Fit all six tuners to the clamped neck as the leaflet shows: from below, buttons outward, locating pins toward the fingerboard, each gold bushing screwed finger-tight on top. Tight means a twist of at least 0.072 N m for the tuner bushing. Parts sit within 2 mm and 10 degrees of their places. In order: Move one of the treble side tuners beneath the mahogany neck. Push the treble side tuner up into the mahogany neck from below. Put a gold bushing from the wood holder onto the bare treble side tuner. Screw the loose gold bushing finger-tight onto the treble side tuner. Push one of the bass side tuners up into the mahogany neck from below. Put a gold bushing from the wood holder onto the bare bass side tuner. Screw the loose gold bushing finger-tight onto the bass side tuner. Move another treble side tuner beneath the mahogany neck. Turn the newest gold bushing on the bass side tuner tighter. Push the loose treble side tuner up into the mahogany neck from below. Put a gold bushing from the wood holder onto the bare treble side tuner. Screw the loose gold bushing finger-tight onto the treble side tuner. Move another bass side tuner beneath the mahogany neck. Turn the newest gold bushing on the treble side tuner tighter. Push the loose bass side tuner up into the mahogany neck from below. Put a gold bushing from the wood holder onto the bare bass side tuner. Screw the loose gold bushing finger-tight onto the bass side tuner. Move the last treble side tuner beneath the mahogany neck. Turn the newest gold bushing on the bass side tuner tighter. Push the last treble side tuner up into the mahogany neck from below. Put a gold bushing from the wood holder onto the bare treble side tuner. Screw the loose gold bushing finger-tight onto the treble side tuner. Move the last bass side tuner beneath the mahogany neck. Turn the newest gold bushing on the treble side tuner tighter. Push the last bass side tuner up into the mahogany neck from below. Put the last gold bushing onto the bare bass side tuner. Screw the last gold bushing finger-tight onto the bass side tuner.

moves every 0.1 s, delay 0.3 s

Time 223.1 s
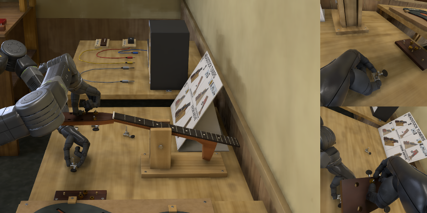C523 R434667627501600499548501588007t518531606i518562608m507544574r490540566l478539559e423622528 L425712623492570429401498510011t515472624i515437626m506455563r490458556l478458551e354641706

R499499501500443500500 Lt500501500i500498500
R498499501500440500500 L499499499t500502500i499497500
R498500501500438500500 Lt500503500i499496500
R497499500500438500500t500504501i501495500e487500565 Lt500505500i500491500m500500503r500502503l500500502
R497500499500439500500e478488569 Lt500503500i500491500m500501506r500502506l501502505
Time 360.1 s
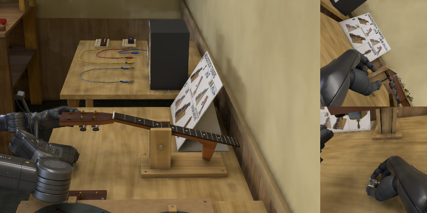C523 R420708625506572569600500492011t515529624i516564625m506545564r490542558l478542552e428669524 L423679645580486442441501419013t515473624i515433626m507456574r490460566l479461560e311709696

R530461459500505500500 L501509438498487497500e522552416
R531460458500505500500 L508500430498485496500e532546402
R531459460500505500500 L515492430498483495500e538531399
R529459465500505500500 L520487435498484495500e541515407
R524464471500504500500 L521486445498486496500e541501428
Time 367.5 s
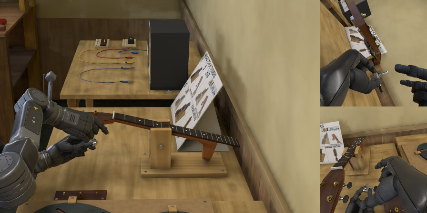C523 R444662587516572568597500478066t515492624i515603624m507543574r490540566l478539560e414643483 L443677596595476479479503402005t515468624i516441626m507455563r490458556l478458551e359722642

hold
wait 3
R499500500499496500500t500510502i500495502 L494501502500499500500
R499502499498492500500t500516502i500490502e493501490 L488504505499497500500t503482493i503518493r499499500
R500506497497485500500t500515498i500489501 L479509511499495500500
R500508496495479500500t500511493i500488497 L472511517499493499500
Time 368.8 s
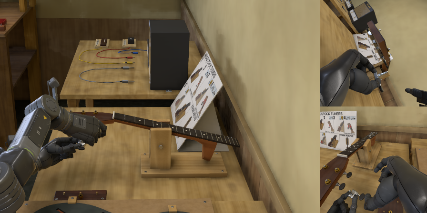C523 R443667586493577563599500511037t515511614i515584619m507543574r490540566l478539560e410645477 L431682604597476490490501401005t516468624i516441626m507455563r490457556l478458551e351726645

R499515496493465495500t501509500 L487493516499494500500
R498515496493465494500i501495500 L493495508
R498515497494466494500t500498500i500499500
R497515497495466493500t500496499i501495499m500500499r500500499l500501499 L499499501
R496515497495465493500t500499500i500497500m499500500r499500500l501500500e513507517
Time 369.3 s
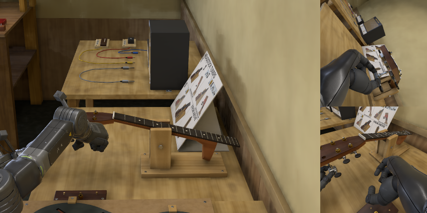C523 R443674583467585541578500563014t517527607i517569608m507543574r490540566l478539560e409649476 L421682615597477503503499400005t516468624i516441626m507455563r490457556l478458551e345729649

R496515496496465492500t500500499i500499499e513506518
R496515496497465492500t500504499i500497499m500500499r500500499l500500499e513506519
R496516496498465492500t500502500i500499500m500500501r500500501l500501500
R496514496499466492500t500502500i500497500m500500499r500501500
R495514496500466491500i500501501m500500501r500500501l500500501
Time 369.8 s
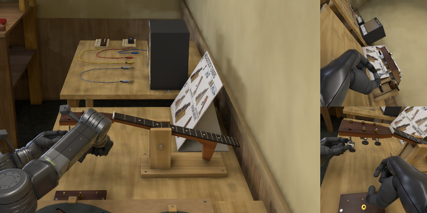C523 R441683579462591513531500595013t517526606i518565607m506543574r490540566l479539560e415653483 L421682615597477504503499400005t516468624i516441626m507455563r490457556l478458551e344729649

R495515496501466491500
R495515496502466492500
R495516495502466492500e508505518
R495515494503466492500e507503516 Lt501482494
R495515494504466493500e506504515
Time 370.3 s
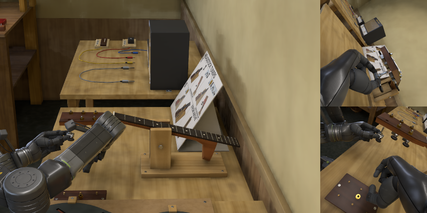C523 R440691576475596493469499595010t517529606i518565608m506543574r490540566l478539560e421659495 L421681615597477504503499400005t516468624i516441626m507455563r490457556l478458551e344729649

R495515494505466494500
R495515494506466494500
R496515494506466494500
R496515493506466495500
R496513494506469497500e502505509
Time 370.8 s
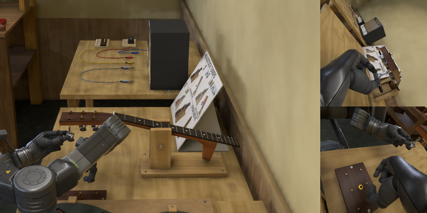C523 R439699573492599491422499563010t517529606i518565608m506543574r490540566l478539560e424662501 L421682615597477504503499400005t515468624i516441626m507455563r490457556l478458551e344729649

R497511495506474498500e502503506
R497508496504481499500
R498505498503487499500
hold
R499500500
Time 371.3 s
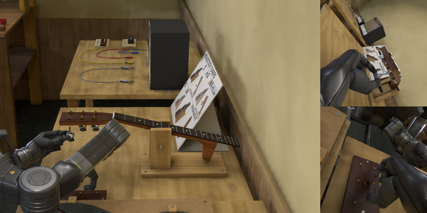C523 R438706570499600498403500523010t517529606i518565608m506543574r490540566l478539560e425664504 L421682615597477504503499400005t515468624i516441626m507455563r490457556l478458551e344729649

hold
hold
R499501501 L499498500500498499500
R498503501 L499497500500497499500
R498507500 L499495500500497498500
R499508500500499500500 L499495500
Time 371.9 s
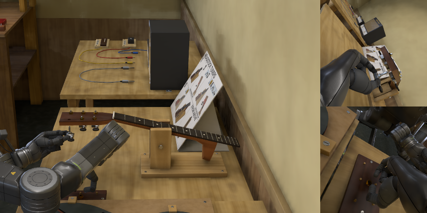C523 R438707570500600500401500515010t517529606i518565608m506543574r490540566l478539560e425665505 L421681615597477504503499400005t515468624i516441626m507455563r490457556l478458551e345729649

R499508500
R499505501t501502501i500497500 L499497501
Rt501504501i501495500 L499497501500500499500
R499500501499501500500t500504500i500495500 L499496501
Rt500504500i500494500
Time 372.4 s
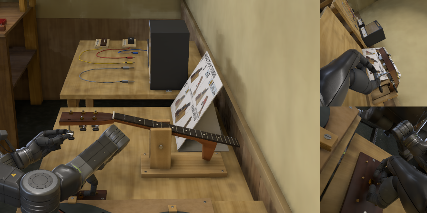C523 R438711570500600500401500514010t517529606i518564608m506543574r490540566l478539560e425667505 L421680615597475507507499400005t515468624i516441626m507455563r490457556l478458551e346729647

R499499501500500500500i500495500 L499496500500500499500
Rt500502500i501494500 L500496500
Rt500498499i500498499 L500496500500500498500
Rt501502498i501496497m500500498r500500498l501500499 L499497501
Rm500500497r500500497l501500497
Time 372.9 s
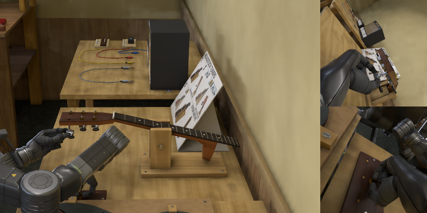C523 R438711570500600500401500514001t517534607i518557609m506543574r490540566l478539560e425667505 L421679615596474507507499400005t515468624i516441626m507455563r490457556l478458551e346729647

Rt501504498m500500497r500500497
Rt500504498i501495498m500500497r500500497l500500497
Rt500505498m500500497r500500497
Ri501494497m500500497l500501498
Rt500506497i501493496m500500497r500501498l501501498
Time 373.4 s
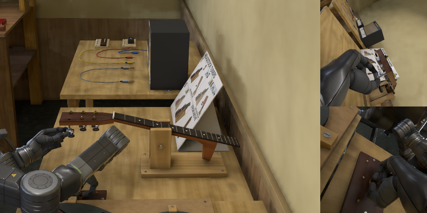C523 R438711570500600500401500514001t518534606i519557608m506543571r490540563l479539557e425667505 L421678615596472507507499400005t515468624i516441626m507455563r490457556l478458551e347729647

R499499500 L499498501
R499497500t500507496i501492495m500500497r500501498l500501498 L499497501
R499495500 L499496501
R499492501m500501498r500501498l500500498 L499495500
R498491501 L499494500t503482494
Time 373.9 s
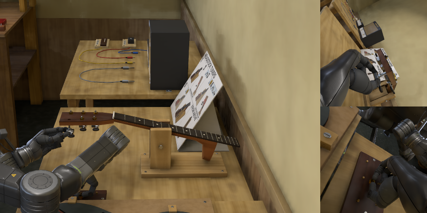C523 R438711570500600500401500514001t518534606i519556608m506543567r490541560l479540554e425667505 L421678615596473507507499400005t515468624i516441626m507455563r490457556l478458551e347729647

R498491502m500501498r500501498l500501498 L499494500
R496487505 L499494501
R493480510501499499500 L499494501
R490470518502499499500t500507497r499501499 L498494501
R486461526503499499500e506483516 L498494501
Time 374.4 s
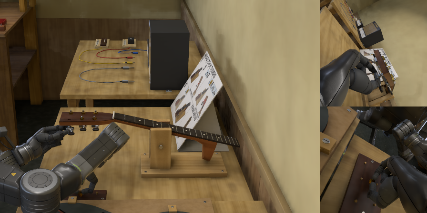C523 R438708570500600500401500514001t518534606i518556608m506545563r490542557l478541551e425666505 L421676615596473507507499400005t515468624i516441626m507455563r490457556l478458551e347728646

R486454533503500500500e507479522 L498494501
R487449538503501500500e508475529 L499494501
R490448540502503500500e507475533 L499494501
R492447542501506500500e505472537 L499494501
R492450544499509500500e503472540 L498494500
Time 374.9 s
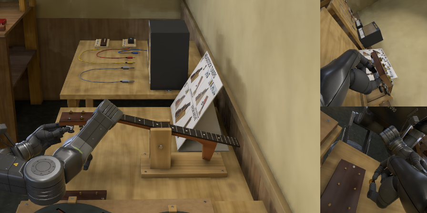C523 R433691581501600504401500513001t518534606i518556608m506545563r490543556l478542551e427660511 L421674615596473507507499400005t515468624i516441626m507455563r490457556l478458551e348728645

R490454547498511500500e500471542 L498495500
R487461548497511500500e497474541
R485467545498511500500e495476538
R486477536498510501500
R489484526499507501500
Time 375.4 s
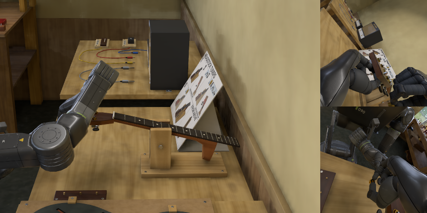C523 R429668602501600503403500526001t518534606i518556608m506545563r490543556l478542551e429647529 L421672615596473507507499400005t514468624i516441625m507455563r490457556l478458551e349727645

R493491515499504500500
hold
R498498501
hold
hold
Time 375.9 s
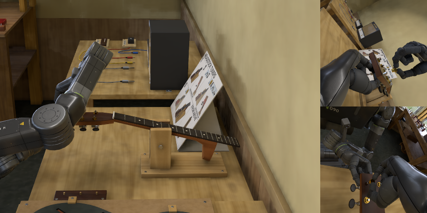C523 R424659616500600500407500538001t518534606i518556608m506545563r490543556l478542551e426639543 L421672615596473507507499400005t514468624i516441625m507455563r490457556l478458551e349727645

hold
Lt505482494
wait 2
R498500499
R497502499
R497504500
R498505500
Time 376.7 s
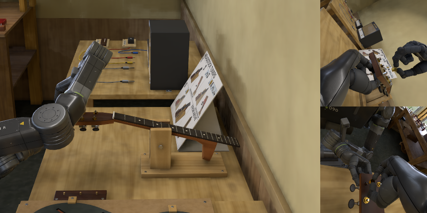C523 R424659616500600500407500538001t518534606i518556608m506545563r490543556l478542551e426638543 L421672615596473507507499400005t514468624i516441625m507455563r490457556l478458551e349727645

R498505500
R498505499
R498505500
R499506500
R498506500 Lt506482494
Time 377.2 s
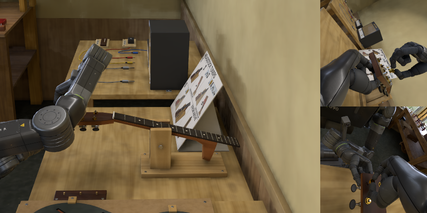C523 R423662616500600500407500538001t518534606i518556608m506545563r490543556l478542551e427640542 L421672615596473507507499400005t514468624i516441625m507455563r490457556l478458551e349727645

R498505500
R498505500
R498505500
R498504500
R499503500500504500500
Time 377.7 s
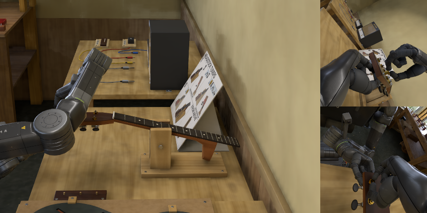C523 R423664616500600500407500538001t517534607i518556608m506545563r490543556l478542551e427642541 L421672615596473507507499400005t514468624i516441625m507455563r490457556l478458551e349727645

R500501500500523500500e502499476
R500500499500545500500
R501500499500560500500
R500500498500562500500e496486449
R500499499501560500500
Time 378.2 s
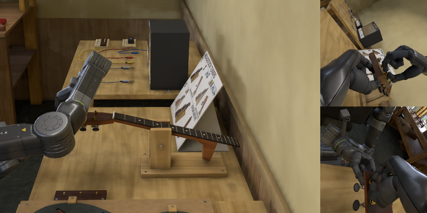C523 R424666616500600499416500554001t517534607i518556608m506545563r490543556l478542551e428642533 L421672615596473507506499400005t514468624i516441625m507455563r490457556l478458551e349727645

R499499498501557499500e487464466
R499499499501554499500 Lt507482494
R499499498500553500500 L498496501
R498500498501553500500e486463502
R498500499500554500500
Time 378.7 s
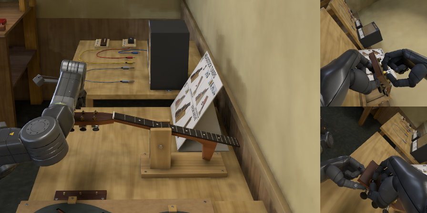C523 R424667615500600499489501599001t517534607i519556608m506545563r490543556l478542551e426634517 L421672615596473507507499400005t514468624i516441625m507455563r490457556l478458551e349728645

R497499499500555499500
R497499499500558499500e484462539
R497499499499560499500
R497499499499563499500e481470556
R496499500499560499500
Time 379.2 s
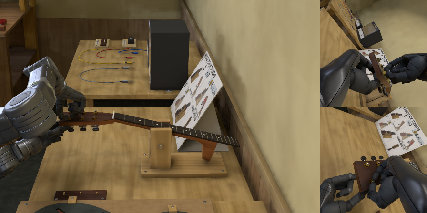C523 R425667614499600500576501564001t517534606i518556608m506545563r490543556l478542551e417613522 L421672615596473507507499400005t514468624i516441625m507455563r490457556l478458551e349727645

R497499500499540499500
R497499500499518499500t501505497i501494497
Rt500502499i500498499
Rt500499500i500501500 Lt508481494i503517494
Rt500498500
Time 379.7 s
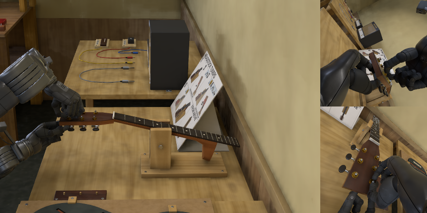C523 R424667614499600500599501485001t517534606i518556608m506545563r490543556l478542551e411604541 L421672615596473507506499400005t514468624i516441625m507455563r490457556l478458551e349727645

Rt500497501i500502500
Rt500497500i500503500
R499499500i499503500
Rt500500499i499504500m500499504r500499502l500499501
Rt500501500m500499506r500498506l501498505
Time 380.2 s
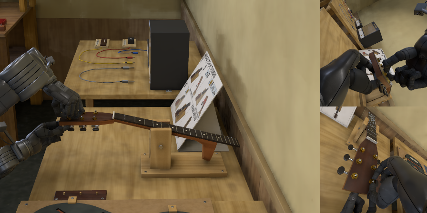C523 R424667614500600500599500483004t517532606i518558608m506545563r490543556l478542551e411604542 L421672615596473507506499400005t514468624i516441626m507455563r490457556l478458551e349727645

R499499500500496500500m500500506r500500505l500499504
R499499501501475500500m500500506r500500503l501498504e506504477
R499498501501452500500m500500505r500500502l501498503
R500498500501439500500m500499503r500500502l501499503
R501499501500436500500m500500502r500500502e520534446
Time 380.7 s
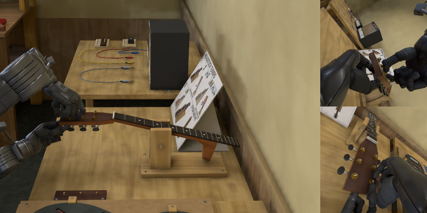C523 R424667614500600500599500485007t517531606i518563608m506544568r490541561l478540555e411604541 L421672615596473507506499400005t514468624i516441626m507455563r490457556l478458551e349727645

R500499502500438500500r500500502
R498498502501442500500l500500502e513534466
R498498502501444500500r500500501
R498498502501446500500r500499501e517548490
R498499502501446500500e522564508
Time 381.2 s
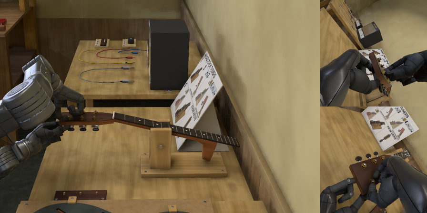C523 R424667615499600499573501569007t517531606i518563608m506543573r490541564l479539558e419615520 L421672615596473507507499400005t515468624i516441626m507455563r490457556l478458551e349727645

R499500502501444500500r500499501e521570523
R498499502501440500500
R497499502500436500500
R496499502500435500500t500503500i500497500
R496499501500435500500t501505500i501495500e499500558
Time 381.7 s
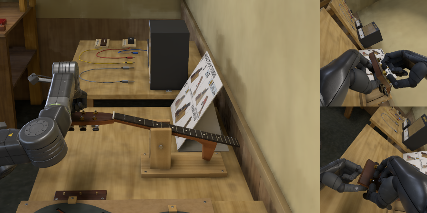C523 R425667615500600500490500600007t517531606i518563608m506543574r490540566l478539560e427639517 L421672615596473507507499400005t515468624i516441626m507455563r490457556l478458551e349727645

R496499501500438500500i501494499e493481551
R496498501500459499500t500499500i501494499e493477533
Rt500501499i501497498l500500499
Rt500502498i500498498m500500499r500500498l500501498
R499499499499504499500t500505498i500498499m500500498
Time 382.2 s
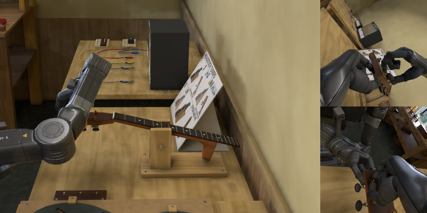C523 R424667616499600501405499532001t518535607i518559608m506543574r490540566l479539560e427642543 L421672615596473507507499400005t515468624i516441626m507455563r490457556l478458551e349727645

R500499500499524499500i500497499m500500497r500501498l501500498
R500499500499547499500i501496499r500501498l501500498
R501499499500562500500t501506498i501495498m500500497r500500497l501500498
R500499499501565500500m500500497r500500497l500500498
R500499499501562500500t501507497i501494497m500500497l500501498
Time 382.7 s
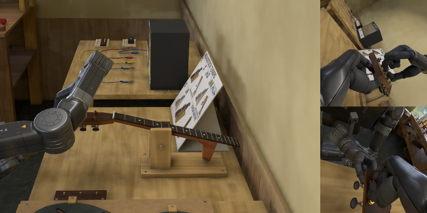C523 R424667616500600500406500534001t518534606i518557608m506543572r490540564l478540558e427642542 L421672615596473507506499400005t515468624i516441626m507455563r490457556l478458551e349727645

R499499499501559500500i501493497m500501498r500501498e491476461 Lt509481494
R499499499500556500500t500508496i501492496l500501499
R499499499500554500500t501509496
R499499499500554500500t501509495i502491495
R498499499500554499500t501510495i502490495e488463508
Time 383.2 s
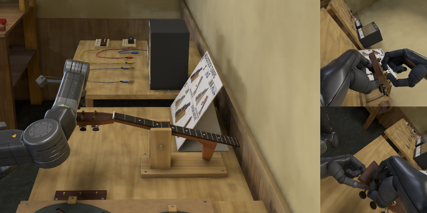C523 R424666615500600500489500599001t518535606i518558608m507544567r490541560l479540554e426634516 L421672615596473507507499400005t515468624i516441626m507455563r490457556l478458551e349728645

R498499499500554499500
R497499499500557500500t501511494i502489494m500500499e485459531
R498500499500561500500e482459544
R497499500500565500500t501512493i502488493r500501499l500500499
R497499500500564499500e481475558
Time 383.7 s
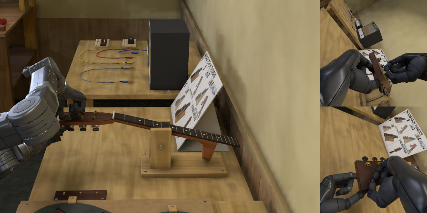C523 R425666615500600500571500570001t518535606i519558608m507544567r490541560l478541554e420617521 L421672615596473507507499400005t515468624i516441626m507455563r490457556l478458551e349728645

R497499500500546499500t501513492i502487492m500500499r500501498
R498499500499523499500t501512493i502488493
R499499500500506501500t500505498i499494497r500499500
Rt500499500i497501500m500500501r500500501
Ri499502500r500500501
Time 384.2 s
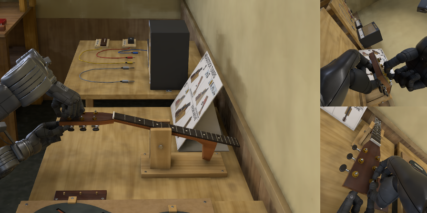C523 R424667614501600500599500489001t518535606i520557608m507544566r490542558l478541553e412605540 L421672615596473507506499400005t515468624i516441626m507455563r490457556l478458551e349728645

Rt500498500i499503500
Rt500497500i499504500
Rt500497501i499503500
Rt500498500i499503500m500500502r500499502l500500502
R498499501500491500500t500501500i500502500m500499504r500500502l501499504
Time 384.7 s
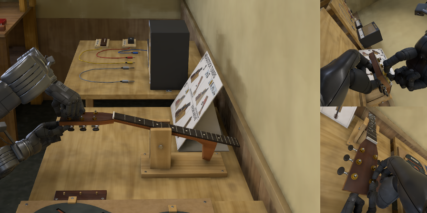C523 R424667614500600500599500483003t518534606i519559608m507544566r490542559l478541553e412605541 L421672615596473507506499400005t515468624i516441626m507455563r490457556l478458551e349728645

R498499501500468500500t500501500m500499505r500500502
R499499501500447500500m500500505r500500502l501499503e514515453
R500498501500436500500m500500502r500500502l500499502
R500498501500436499500m500500502r500500502l500500502
R499499501501440499500r500500502
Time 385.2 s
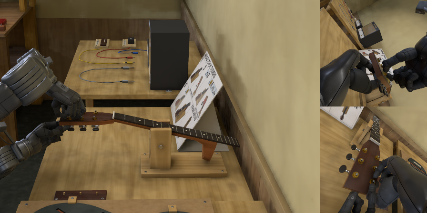C523 R424667614499600500600501499006t518532607i518562608m507543570r490542561l479540556e413607538 L421672615596473506506499400005t515468624i516441626m507455563r490457556l478458551e349728645

R499499501501442500500l500500501e513537468
R499498502501445500500r500499501
R498497503501447500500m500500501r500499501e516548496
R498498503501446500500e521567513
R498500502500442501500r500499501e519567529
